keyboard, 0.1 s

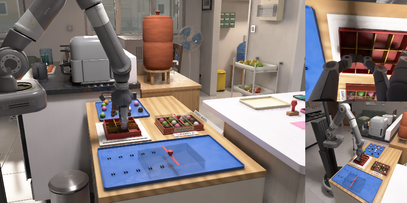R -142 480 1229, -1 100 -1, -26 0 97, 0, tips 0 -12 176, 30 125 157, 0 10 176, -30 125 157. Base. Camera 535, 0 29 96, 100 1 0

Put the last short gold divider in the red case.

> f4 i1
